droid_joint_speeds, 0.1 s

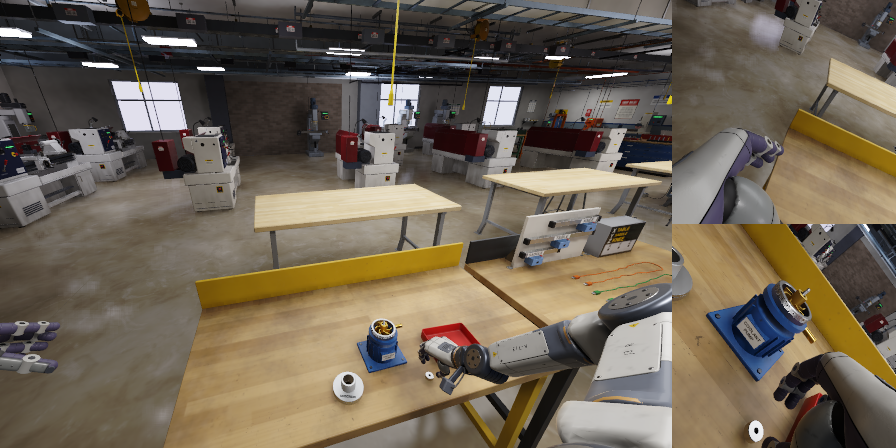R joints 42 89 -98 90 -46 -17 134, 402 -602 935, 16 -18 -97, 98 -6 17, 36, tips 15 21 124, 24 72 125, 6 72 125, -10 40 66, -22 39 59. L joints 43 18 -3 107 48 -93 60, 612 144 1314, 9 -81 -58, -97 -20 14, 96, tips 15 12 123, 21 -106 124, 4 -106 125, -13 -107 122, -28 -104 102. Torso joints 895. Base. Camera 126 -53 1642, 75 -53 -40, -57 -82 0

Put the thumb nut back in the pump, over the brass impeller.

[-1.82, 0.00, 1.87, 0.00, 0.08, 0.04, -0.13, 0.63, 0.000, 0.000, 0.000, 0.000, 0.000, 0.000, 0.000, 0.000, 0.000, 0.000, 0.000, 0.000, 0.000, 0.000, 0.000, 0.00, 0.00, 0.00, -0.01, 0.00, 0.00, 0.00, 0.00, 0.000, 0.000, 0.000, 0.000, 0.000, 0.000, 0.000, 0.000, 0.000, 0.000, 0.000, 0.000, 0.000, 0.000, 0.000, -0.001, 0.000, 0.000, 0.00]
